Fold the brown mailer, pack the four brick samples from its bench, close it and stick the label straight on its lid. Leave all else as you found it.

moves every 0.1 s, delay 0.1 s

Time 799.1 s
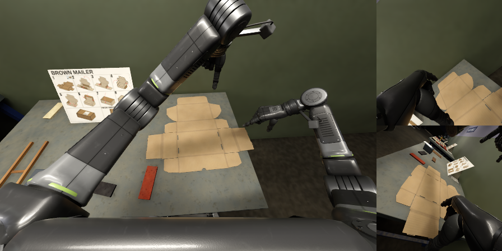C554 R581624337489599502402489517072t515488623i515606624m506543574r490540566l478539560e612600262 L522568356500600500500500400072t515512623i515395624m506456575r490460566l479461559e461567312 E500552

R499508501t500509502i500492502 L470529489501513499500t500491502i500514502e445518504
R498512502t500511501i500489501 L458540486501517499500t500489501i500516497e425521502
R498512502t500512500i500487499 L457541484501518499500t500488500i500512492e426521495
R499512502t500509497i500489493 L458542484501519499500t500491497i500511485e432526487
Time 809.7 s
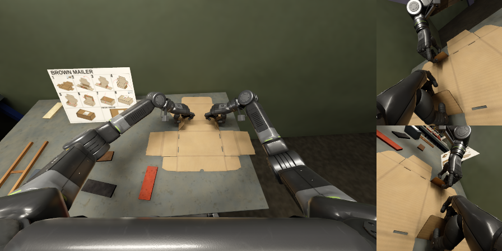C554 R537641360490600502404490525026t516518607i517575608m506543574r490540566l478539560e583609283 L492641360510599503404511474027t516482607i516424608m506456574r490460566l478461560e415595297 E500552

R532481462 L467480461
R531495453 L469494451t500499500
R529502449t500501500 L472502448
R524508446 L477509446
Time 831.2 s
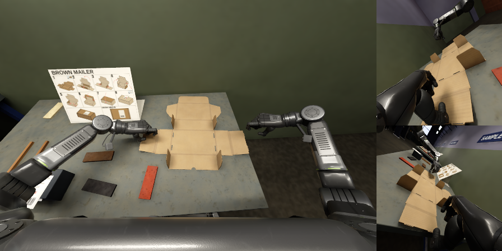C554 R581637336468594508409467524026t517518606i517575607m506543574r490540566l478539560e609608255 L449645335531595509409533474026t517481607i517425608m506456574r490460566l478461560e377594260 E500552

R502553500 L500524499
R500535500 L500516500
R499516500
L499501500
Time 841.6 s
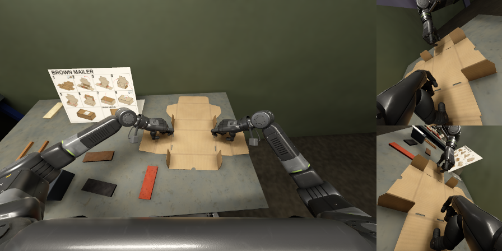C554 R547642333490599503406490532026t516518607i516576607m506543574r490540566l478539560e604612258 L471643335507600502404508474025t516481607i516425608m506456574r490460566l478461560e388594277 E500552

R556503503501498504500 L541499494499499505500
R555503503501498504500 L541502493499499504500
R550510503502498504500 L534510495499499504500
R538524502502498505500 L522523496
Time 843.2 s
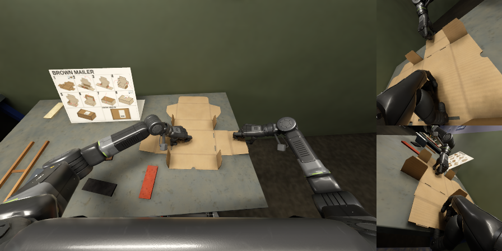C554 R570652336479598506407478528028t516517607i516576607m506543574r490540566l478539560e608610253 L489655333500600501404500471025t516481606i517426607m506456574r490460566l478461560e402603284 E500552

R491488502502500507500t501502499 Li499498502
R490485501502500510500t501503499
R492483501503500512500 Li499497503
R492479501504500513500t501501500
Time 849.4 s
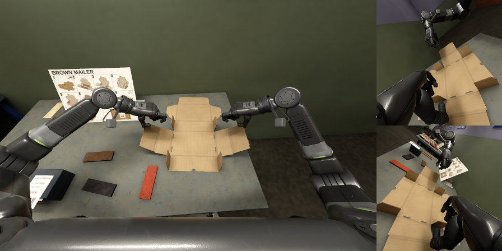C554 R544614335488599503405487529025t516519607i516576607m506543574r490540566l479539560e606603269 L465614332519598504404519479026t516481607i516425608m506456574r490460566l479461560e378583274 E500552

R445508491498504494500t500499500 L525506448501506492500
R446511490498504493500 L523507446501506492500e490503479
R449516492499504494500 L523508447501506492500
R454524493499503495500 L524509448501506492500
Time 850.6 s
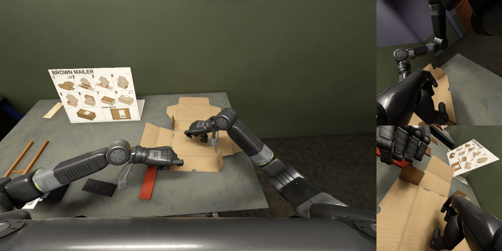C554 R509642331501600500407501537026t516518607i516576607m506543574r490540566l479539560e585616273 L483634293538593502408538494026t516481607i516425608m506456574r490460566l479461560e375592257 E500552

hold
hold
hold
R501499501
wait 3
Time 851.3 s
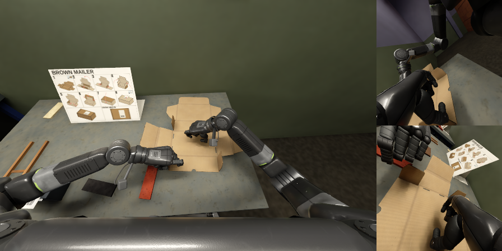C554 R509642331501600500407501537026t516518607i516576607m506543574r490540566l479539560e585616273 L483634293538593502407538494026t516481607i516425608m506456574r490460566l479461560e375592257 E500552

R501514495 L501514496t500498500i500503500
R502528492 L502528493t501492500i501505500
R502534492 L502531493t501490500i501505500
R502528497 L501522498i501505500
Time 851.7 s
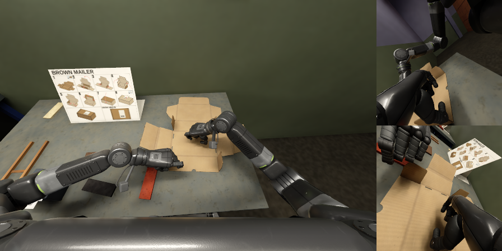C554 R509649329501600500407501537026t516518607i516576607m506543574r490540566l479539560e586618269 L484641292537593502407538494019t517477607i517429608m506456574r490460566l479461560e376595255 E500552

R501521499 L500516501i500505500
R500517500 L500513502t499503499i500503499
R500512500 L501507501t500495497i502510496m500500498r500500498l500500498
R501513499 L501503502t500501500i500502500m500500501r500500501l500500499
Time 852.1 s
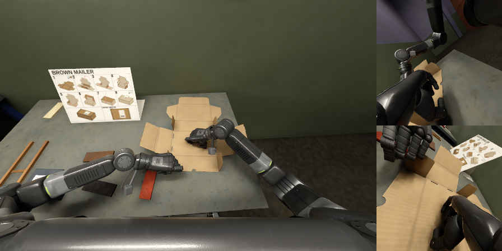C554 R509655329500600500407500537026t516518606i516575607m506543574r490540566l479539560e585619268 L483647292537593502407538494012t517473606i517434607m506457574r490460566l479461560e378597255 E500552

L500501508t501497499i501504499m500500499r500500499
L499501515t500502501i499497502m500500501r500500501l500500501
Ri500500502 L499492518
L500482517t500501501
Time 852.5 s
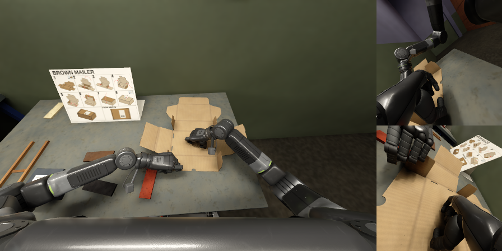C554 R509656330501600501407500537026t516519606i516575606m506543574r490540566l479539560e585619269 L483648295538593502408538495009t517470606i518437607m506457574r490460566l479461559e379598257 E500552

L501477517
L501477520
Ri499501503 L501479524
L501482527t497500500
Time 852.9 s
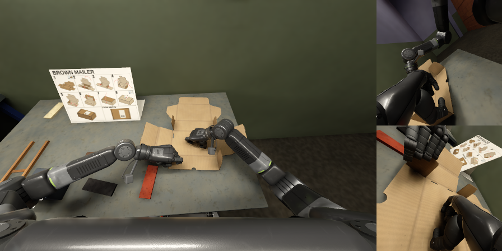C554 R509655330500600501407500537026t516518606i516575607m506543574r490540566l479539560e585619269 L484640301537593502407538494010t520471607i518435608m506457574r490460566l479461560e379596262 E500552

L501486530t496500500
L500490532t495500500
L500494534t494500500
L501499534t493501500e511502518
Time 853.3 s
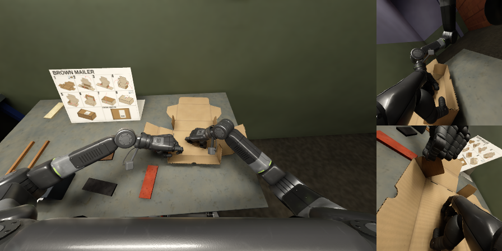C554 R509655330500600501407499537026t516518606i516575607m506543574r490540566l479539560e585619269 L484634311537593502407537494009t520470606i518435608m506457574r490460566l479461560e382596268 E500552

Ri499502503 L501504534
L501504533t495502501
Rt500501501 L501489533501501500500
L501472535503500500500t498503502
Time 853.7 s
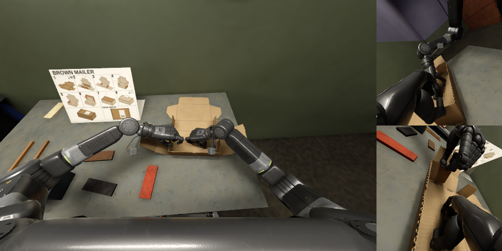C554 R509655330500600501407499537026t516518606i516575607m506543574r490540566l479539560e585619268 L484634323537593502407537494009t515470606i518435608m506457574r490460566l479461560e387597274 E500552

Ri499503503 L502473544506500501500t501502501
L502487553509500502500t503500500
L503499560511500503500t503499500
L502503561512499503500e525498527
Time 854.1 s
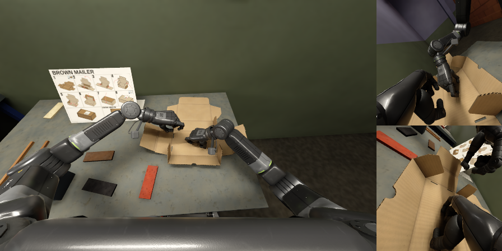C554 R509655330500600501407499537025t516519606i516574607m506543574r490540566l479539560e585619268 L485626340536593510407536498011t516472607i518435608m506457574r490460566l479461560e394595284 E500552

Ri499504504 L502503562513499503500t501500500e527496526
Rt500500501 L501505561513499503500e529496526
L502508559512499502500e532498524
L501515555511499502500
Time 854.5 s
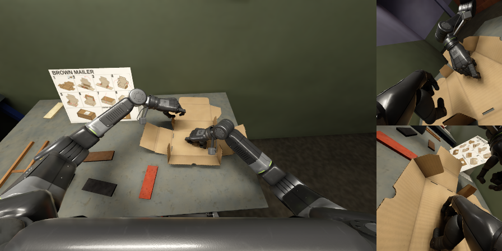C554 R509655330499600501407499537025t516519606i516574607m506543574r490540566l479539560e585620268 L485627364532591525405533503010t517471607i518435608m506457574r490460566l479461560e405594294 E500552

Ri499505504 L501531540508499502500
L500547521
L500549505502499501500
L499538498
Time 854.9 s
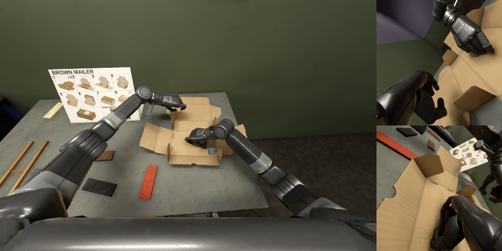C554 R509655329499600501407499537025t516519606i517574607m506543574r490540566l479539560e585619268 L486640377530589533405531505010t517471607i518435608m506457574r490460566l479461560e416598297 E500552

Ri499506504 L500523492
L500510488
Rt499499502i498506504 L500495486
L499483485
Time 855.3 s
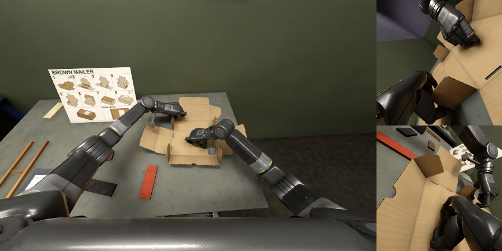C554 R509655329499600501407499537025t516519606i517575607m506543574r490540566l479539560e585619268 L486648374530589535405530505010t516471607i518435608m506457574r490460566l479461560e414601293 E500552

L500478483t502500500e477493493
Ri498507504 L500478480t504500500
L500480477t505499499
L500484473
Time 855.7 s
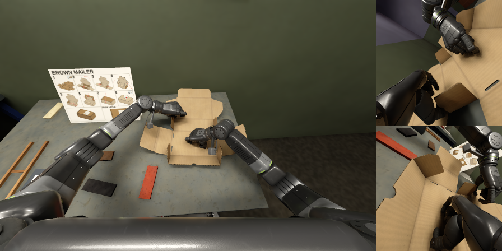C554 R509655329499600501407499537025t516519606i516574607m506543574r490540566l479539560e585619267 L486641369530589535405530505010t514471607i518435608m506457574r490460566l479461560e408599291 E500552

L500488471t506499499
Ri498508504 L499491470
L499495469t507500500
Ri498508505 L499500468t506501500
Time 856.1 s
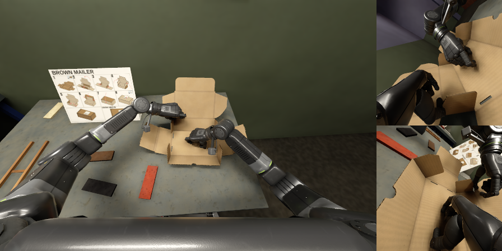C554 R509655329499600501407499537025t516519606i516574607m506543574r490540566l479539560e585619268 L485634358530589535405530505009t516470606i518435608m506457574r490460566l479461560e398598285 E500552

L499505468t506501501
L499508471t505502501
Ri498509504 L500510480
L501510490t503502501
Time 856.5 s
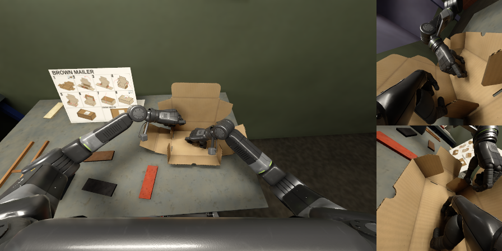C554 R509655330499600501407499537025t516519606i516574607m506543574r490540566l479539560e585619268 L485634348530589535405530505009t519470606i518435608m506457574r490460566l479461560e394598281 E500552

Rt500498502 L501512497t502502501
L501513500
Lt502503502
Ri498509504 L500512501t502504503
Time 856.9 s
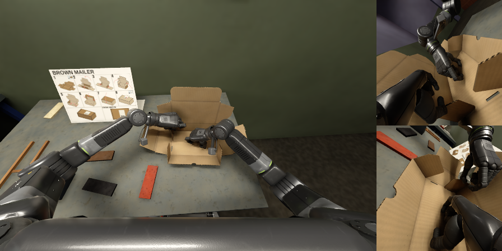C554 R509655330499600501407499537025t516519606i516575607m506543574r490540566l479539560e585620268 L486636346530589535405530505007t519468604i518435608m506457574r490460566l479461559e393599280 E500552

Lt502506504
Ri498510505
Lt502507504
R502501498 Lt502508504
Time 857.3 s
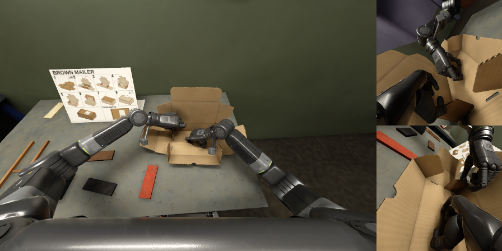C554 R509655330499600501407499537025t516519606i516575607m506543574r490540566l479539560e585620269 L486636346529589535404529505007t518468605i518435608m506457574r490460566l479461559e393599280 E500552

R503480496t500497503 Lt501508504
R504458495t500498501 Lt501508504
R504442495500500500500t500501499i500499499 Lt501508505
R509442493502498502500t500502498i501492496 Lt501509505
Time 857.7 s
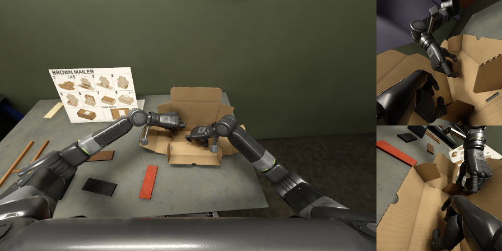C554 R511642328500600501407500537031t516517608i515584612m506543574r490540566l479539560e588617271 L486635345529589535404529504009t518470606i518435608m506457574r490460566l479461559e393599280 E500552

R517449489504494506500 Ll501499501
R524461486507491509500i501495497
R528474484509489512500e535493470
R530487484510488513500e535494461 Lt501507503
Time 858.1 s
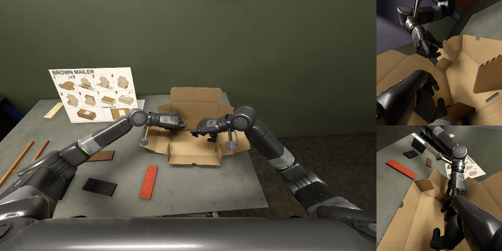C554 R518626322489599509405487527026t516519607i516576608m506543574r490540566l479539560e598612267 L486635345528589535404529504011t518472607i518435608m506457574r490460566l480460560e393599280 E500552

R530494485510487514500e533493457 L499513502499501498500
R529497485510487513500e530490457 Lt501507502
R529499485510487513500
R529499486510487513500 Lt501506502l500501500
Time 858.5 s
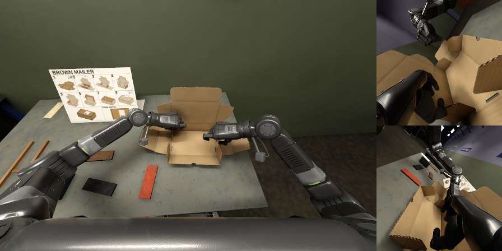C554 R529623316470593520406468507026t516519607i516576607m506543574r490540566l479539560e610609250 L486635345529589535404529505011t517472607i518435608m506457574r490460566l480460560e393599280 E500552

R529499487510487514500
R523499490508490511500 Lt501505502
R512500495 Lt502504501l500500499
R503501500501498501500
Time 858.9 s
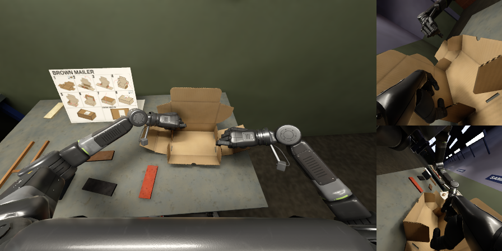C554 R537622312454585525411455491026t516519607i516576607m506543574r490540566l479539560e614607240 L486635345529589535404529504011t517472606i518435608m506457574r490460566l479461560e392599280 E500552

R499501502 Lt502504500
hold
Lt501504501
Lt501504501
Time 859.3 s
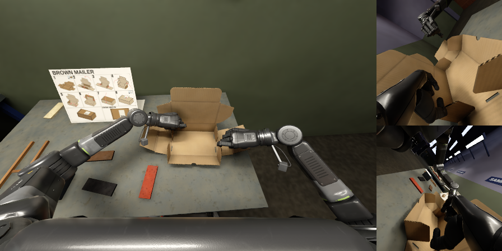C554 R537623312454585524411455490026t516519607i516576607m506543574r490540566l479539560e614607239 L486636345529589535404529505010t517471603i518435608m506457574r490460566l479461559e393599280 E500552

R499501502 Lt502505502
R498502503
Lt502506503
Lt502507503l499500500
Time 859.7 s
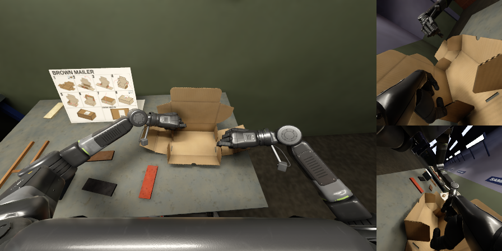C554 R537623312454585524411455490026t516519607i516576607m506543574r490540566l479539560e614607240 L486636345529589535404529505010t517471602i518435608m506457574r490460566l479461559e393599280 E500552

hold
Ll500500501
Lt502507503
Rt501500500i500501501
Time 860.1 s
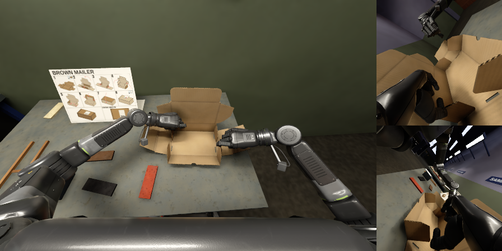C554 R537623312454585524411455490026t516519607i516576607m506543574r490540566l479539560e614607240 L486635345529589535404529505011t517472603i518435608m506457574r490460566l479461560e393599280 E500552

Rt519510504i500512506m499500510r500500502 Lt502507502
Rt542530499i501532508m498517538r499503524l500498508
Rt549549487i506554496m497564549r495536552l495513534
Rt532561472i507551484m499599522r493589538l485551542 Lt503506501
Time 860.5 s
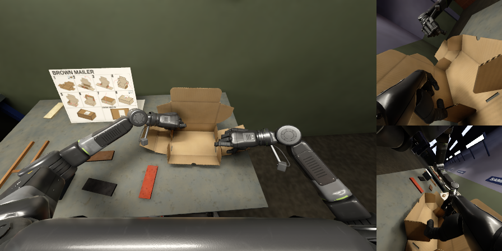C554 R537623312454585524411455490026t557545607i517610615m504562615r489544595l479538573e614607240 L486635345529589535404529505013t517474603i518435608m506457574r490460566l479461560e393599280 E500552

Rt500558467i509532483m500590488r494595508l479580517 Lt503506503
Rt488538475i506513490r497566480l486568491 Lt504506503
Rt489517488i504504496l493534482 Lt505505502
R499500502t491506498m500504495r500509491l501510490 Lt504505501
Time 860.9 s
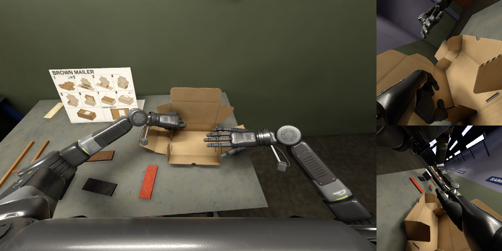C554 R537623312454585524411455490031t562601574i526643598m504651605r483640603l460617591e614607240 L486635345529589535404529505014t517475604i518435608m506457574r490460566l479461560e393599280 E500552

Rr500503496
Rt496501502
Rt499500500l500501499 Ll500500499
Rt499500500 Lt505505502
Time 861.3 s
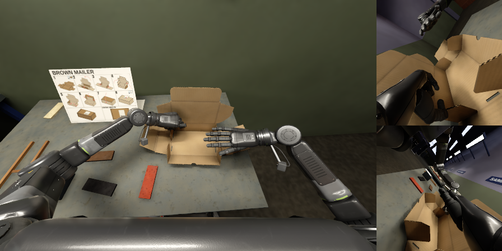C554 R536623312454585524411455490030t556604575i527643597m504653602r483645597l460622585e614607240 L486635345529589536404529505015t517476604i518435608m506457574r490460566l479461560e393599280 E500552

Rt497501500 Lt504504501
Rt498501500
Rt498501500 Lt504505502
Rt501500500 Lt504504501
Ll500500501
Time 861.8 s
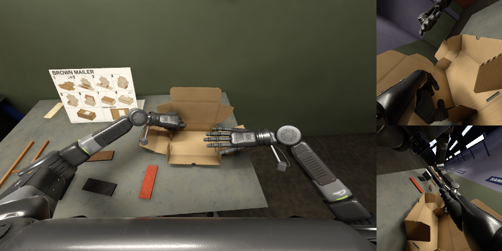C554 R536623312454585524411455490029t555604574i527643597m504653602r483645597l460623585e614607240 L486635345529589536404529505015t518476604i518435608m506457574r490460566l479461559e393599280 E500552

hold
Rt499500500
Rt501500500
Rt501500500 Lt503505502
hold
Lt504504501
Rt501499500
Rt501500500
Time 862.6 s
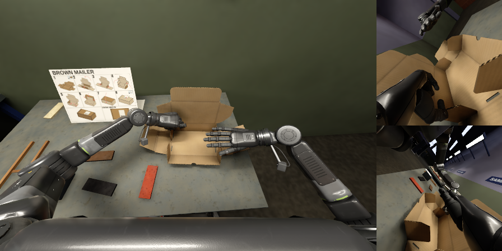C554 R536623312454585524411455490029t556604574i527643597m504653602r483645597l460623585e614607240 L486635345529589536404529505015t518476604i518435608m506457574r490460566l479461560e393599280 E500552

Rt499500500 Lt504505502l501499500
Rt499500500
Lt504505501
hold
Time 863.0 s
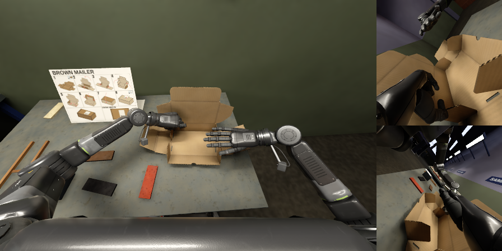C554 R536623312454585524411455490029t555604574i527643597m504653602r483645597l460623585e614607240 L486635345529589536404529505015t518476604i518435608m506457574r490460566l480460560e393599280 E500552

hold
Lt504504501
Ll500501500
R499508500
R499527498
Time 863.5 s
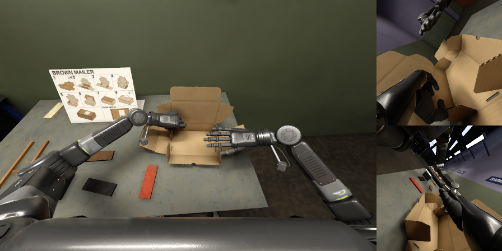C554 R536623312454585524411455490029t555604574i527643597m504653602r483645597l460623585e614607239 L486635345529589536404529505015t518476604i518435608m506457574r490460566l479461560e393599280 E500552

R498545496501500500500 Ll499500500
R497555495
R498550499501501500500
R499537509
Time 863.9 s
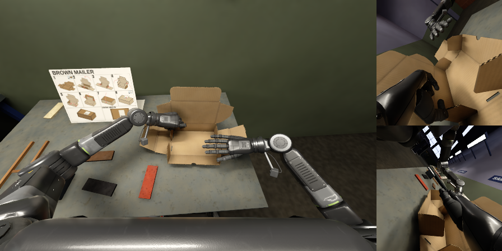C554 R536640310454585525411455490030t555604574i527643597m504653602r483645597l460623585e609613234 L486635345529589536404529505015t518476604i518435608m506457574r490460566l478461559e393599280 E500552

R500522518
R500511522
R500505521499500499500
R500500520498500500500 Ll501500501
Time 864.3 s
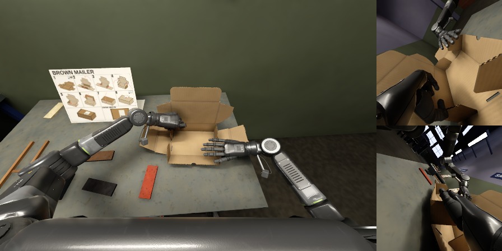C554 R536649316454585526411455490030t556604574i527643597m504653602r483645597l460623585e605616239 L486635345529589536404529505014t518475604i518435608m506457574r490460566l478461560e393599280 E500552

R500499520497500500500
R500500520495500500500t497501501
R500502519494500499500
R500504518492500499500t499500502
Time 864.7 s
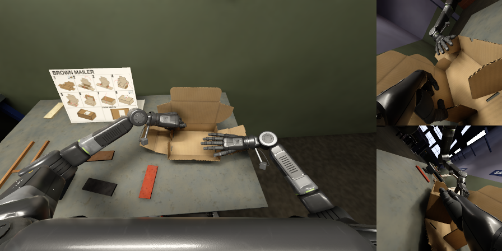C554 R536648322453586521412454492028t555605573i527643597m504653602r483645597l460623585e603616247 L486635346529589536404529505014t518475604i518435608m506457574r490460566l479461560e393599280 E500552

R500506517490501500500
R500508516488501500500t500498503 Ll500500499
R500510513487500500500t500498503
R500511512487500500500
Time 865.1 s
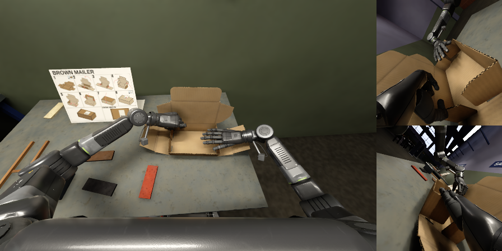C554 R536649327453588510412453499029t555604574i527643597m504653602r483645597l460623585e600616255 L486635346529589536404529505014t518475604i518435608m506457574r490460566l479461560e393599280 E500552

R500512508487500500500
R500512505488500499500
R500512501489500499500
R500512499491500500500
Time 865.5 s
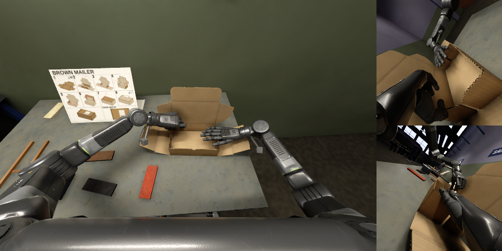C554 R537652329453588495412453506029t555604574i527643597m504653602r483645597l460623585e598615261 L486635345529589536404529505014t518475604i518435608m506457574r490460566l479461559e393599280 E500552

R500513498494500500500t499499503 Ll499500500
R500512499497500499500l500499501
Rl500499501
Rt498498504l500499502
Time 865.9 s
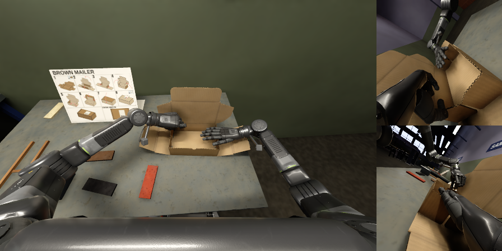C554 R537653329452587490412452509029t558604573i527643597m504653602r483645597l460623584e597616262 L486635346529589536404529505014t518475604i518435608m506457574r490460566l478461559e393599281 E500552

Rt496499505
Ll501500500
hold
Rt496499505l499498502
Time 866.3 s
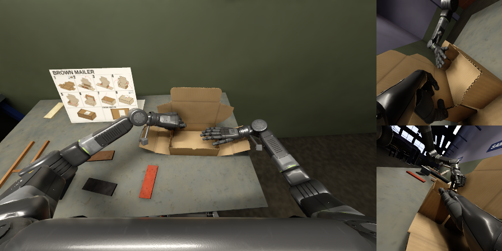C554 R536652329452587490412452509029t557604574i527643597m504653602r483645597l461624584e597616262 L486635346529589536404529505014t518475604i518435608m506457574r490460566l479461559e393599281 E500552

Rt497498505
Rt495499505l499498502
hold
Rt497498505 Ll500500501
Rt498497505 L498505501
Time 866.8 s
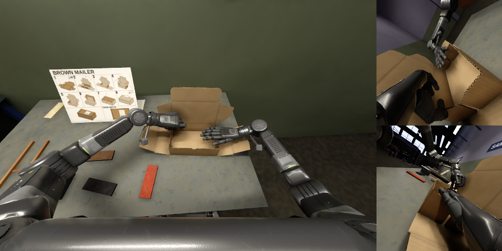C554 R536652329452587490412452509029t557604574i527643597m504653602r483645597l460623585e597616263 L486635346529589536404529505014t518475604i518435608m506457574r490460566l479461560e393599281 E500552

Rl500499502 L497493501e495495500
R500510499t497498505 L493477499t504505502e488488499
R501508498l500498502 L486462494t501502501
R501507497l500497504 L485465492t497494501
